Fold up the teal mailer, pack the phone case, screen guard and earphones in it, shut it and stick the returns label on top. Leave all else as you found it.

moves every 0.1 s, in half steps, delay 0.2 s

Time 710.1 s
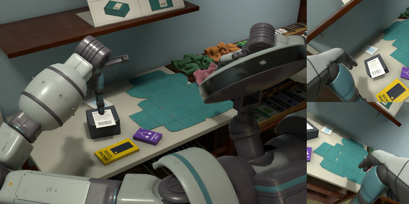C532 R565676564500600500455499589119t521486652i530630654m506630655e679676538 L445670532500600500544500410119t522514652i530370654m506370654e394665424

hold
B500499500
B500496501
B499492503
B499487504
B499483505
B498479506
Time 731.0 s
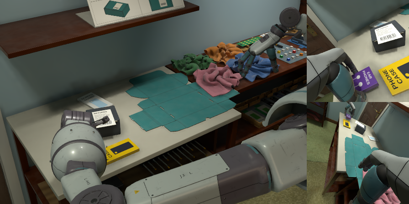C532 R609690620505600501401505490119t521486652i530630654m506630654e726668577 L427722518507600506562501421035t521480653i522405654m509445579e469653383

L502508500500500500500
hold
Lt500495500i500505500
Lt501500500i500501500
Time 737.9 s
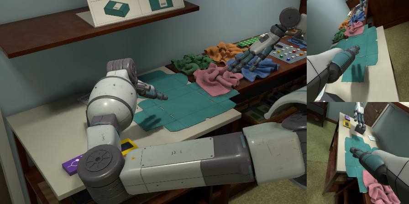C532 R609690620505600501401505490034t578625594i537673625m506685631e726668577 L487703558497600495452495412035t572372592i537324621m506310626e466661428

R462548517 L501540520
R439576527 L502564530i501497496e508522525
R430586532 L500572532e508522525
R433586529 L502570528
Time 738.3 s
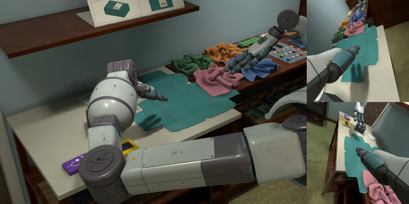C532 R604696622505600501401505490033t572628592i537674624m506690626e719674578 L487708560498600495452495412034t572372592i537325623m506310626e467664431

R439586525 L507570519
R450590515 L508564513
R463596507 L505554507
R478588501 L501544504
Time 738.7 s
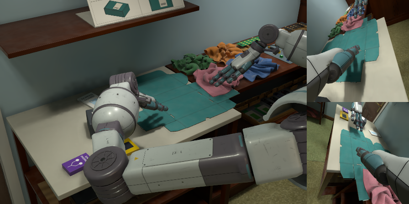C532 R591713628506600500401506490033t572628592i537674624m506690626e709681580 L487722566498600495452494412034t572372592i537325623m506310626e468668434

R492566499 L500534502
R500540498 L502522500
R500516500 L502510498
Ri500503496m500498502e500496502 Lm500502502
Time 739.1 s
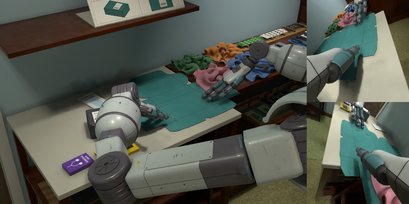C532 R586731629506600500401506490034t572628592i537674624m506690625e704689578 L488732567498600495452495412034t572372592i537325623m506310625e470673435

Ri500503495m500497503
Ri500503495m500497504 Lm501503504
R502506486i500504494m500497504 L502504488m501503504
R505506461i500504494m500496504 L505504463
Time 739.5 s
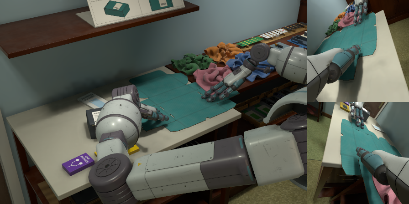C532 R585732629503600501400503491034t572628592i537675623m507691623e705689577 L488732567498600497453496412035t572372592i538325623m506309623e470674435

R506506441499498494500i501504493m501496505 L508504440m502504505e489486447
R509504432i501503493m503495506 L508504428i500498498e490482439
R509504430i501503493 L508504428496500501500i500498497m502505506
R509504432i501501497m504494507 L509506432
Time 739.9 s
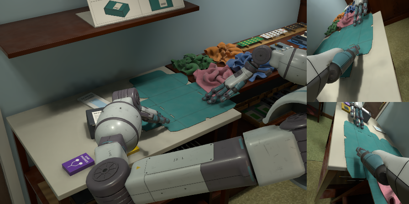C532 R586732621503600501400503491036t572628592i537676621m504692623e710689575 L489733558498600497453496412035t572372592i538325622m506308623e469672424

R509506434i500500501 L509508432i500497496
R509506434m504494507 L509506430i500498497
R509504432i500498503m505494507 L507506430494498501500m501505506
R511504432497496494500 L507506430i501496495m501506507
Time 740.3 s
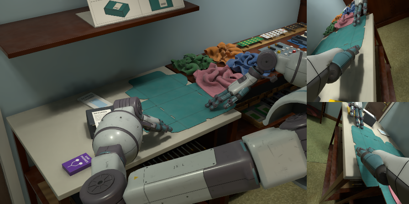C532 R588732607503600501400503491036t572628592i538679617m504691624e717689571 L491733544498600498453497412035t572372592i537324622m506308623e468669410

R509504432m504493507 L509506430i501495494
R509506432499496494500 L509506430i501497496e500470443
R508506444 L506506443m500507507
R506506469 L502506467i500501501m500507508
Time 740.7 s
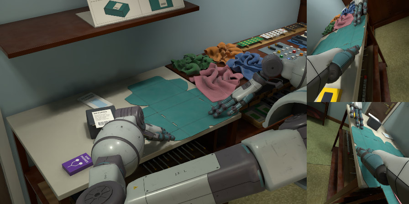C532 R589732593503600501401503490035t572628592i538677619m506690625e722689569 L493733530498600497454497411037t572372592i538322619m507308623e468664396

Rm503494506 Lm500508509
Lm500509509
Rm503494507
R502504500 L498506498m499509509
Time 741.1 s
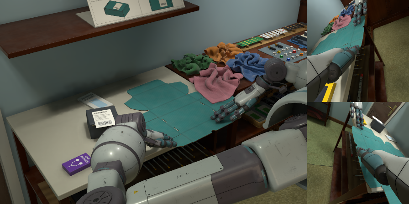C532 R590732587503600501401503490034t572628592i538677619m507689626e723689568 L494733524498600498454497411036t572372592i538322619m507308623e468662393

R501480504m502493508 L498492498m499509510
R500450512501496494500m501494506 L496474499m499509510
R499446538505492491500m499498502 L497470506m499509509
R497460567509488491500m498505495 L498476516m500502502
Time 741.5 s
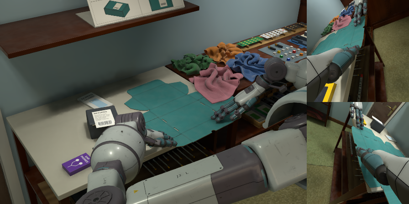C532 R590729588504600501401504489032t572628592i538677619m509684631e722687570 L494731524498600497453497412034t572372592i538322619m507313629e468661393

R496472589511486490500m498506494 L500486530498498500500m500494494
R496476600513484488500 L498490547m500492492
R494476604514482488500 L499494555498498500500m500493493
R492474602515482490500m499501499 L500494559500496500500
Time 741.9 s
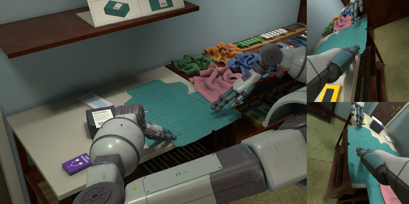C532 R590720604509599508403511480034t572628592i538677619m507688627e713684576 L494727529498600495454495411033t572372592i538322619m506315631e467663399

R494474602515482490500 L498494559
R494474600515482490500e446470534 L498494557e497508555
R492476600515484490500 L501496548500498502500
R491482598515486490500 L501500536
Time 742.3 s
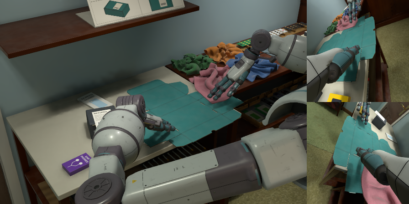C532 R589716624515597518407520470035t572628592i538677619m506690626e704681581 L493726540498600495456494410035t572372592i538322619m506310626e467666408

R491504578511488494500 L500514530
R493530553508494497500 L500528526502498500500
R496546533 L500536518
R498546518 L501534508
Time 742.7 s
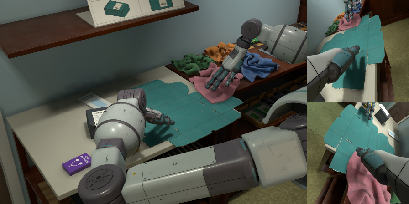C532 R587713645518594529412529461035t572628592i538677619m506690626e691676587 L493727549497600495457494410035t572372592i538322619m506310626e468669419

R499538506502498500500 L500528502
R500526502 L502522498
R501514508 L500518498m500503503
R502510518
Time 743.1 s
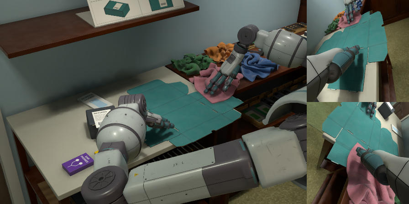C532 R587722649518594530413530461035t572628592i538677619m506690626e690679586 L493733551498600497458496409037t572372592i538322619m506308622e469672419

R504510526 Lm501505506
R504508530m500497503
R504506530
R504506530m499496505 Lm500506507
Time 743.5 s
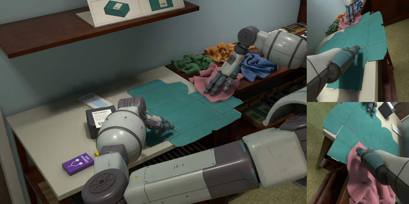C532 R587723653517594530413528460036t572628592i538677619m507693622e688679587 L493734551498600498458498409037t572372592i538322619m506307621e469672418

R504506530i499500500m499497504 Lm500507508
R504504528 Lm500507509
R504506528m499496504 Lm500507509
R504506530 Lm501508509
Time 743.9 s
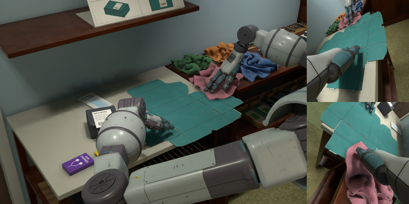C532 R588723659517594530413528460035t572628592i538677619m507691624e685678588 L493734551498600499458498409037t572372592i538322619m506308622e469672418

R506506529m499496504 Lm501508509
R506506529 Lm501508509
R506506529m499495505 Lm501509509
R504506530
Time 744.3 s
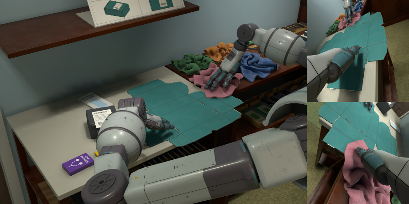C532 R589724664517594530413528460035t572628592i537677619m506691624e682677589 L493733552499600499458499409036t572372592i538322619m506308624e469672418

R503506520m500495505 Lm500509510
R501506510m500496505
Lm500509510
Lm501510510
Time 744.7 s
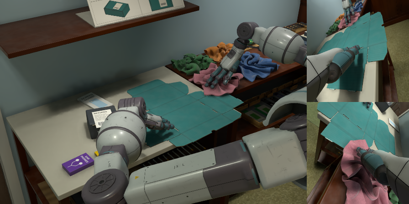C532 R590724668516594530412528460035t572628592i537677619m506689625e680676589 L494733552499600499458499409036t572372592i538322619m506309624e469672418

Rm500496505 Lm501510511
R501508506 L500512498
R504506514 Lm501510511
R505506524
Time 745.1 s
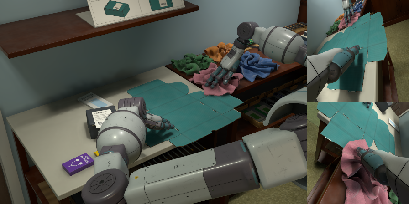C532 R590724669516594530412528460035t572628592i537677619m507690625e680676589 L494733552499600499458499409036t572372592i538322619m506309625e469672418

R508506527
R508500525m499495505 Lm501511511
R504486518
R501472506m499496505
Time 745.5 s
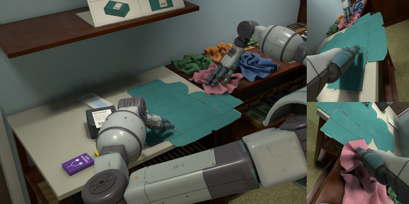C532 R591723673516594530412528460035t572628592i537677619m507690625e678675590 L494733552499600500458499409036t572372592i538322619m506310625e469672418

R499456490m499499502e513480506
R496446472500502498500m500503497e525482503
R495450450498504500500m501503496e536494497
R497468432494506503500m501503496e547506491
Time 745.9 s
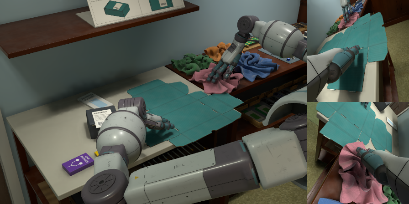C532 R591714671518594531413529461033t572628592i537677619m505686630e680670591 L494733552499600500458499409035t572372592i538322619m506310625e469672418

R497496418489512508500
R496516410483518510500m500501499
R497530406480520513500 Lm501511511
R495532406480520513500
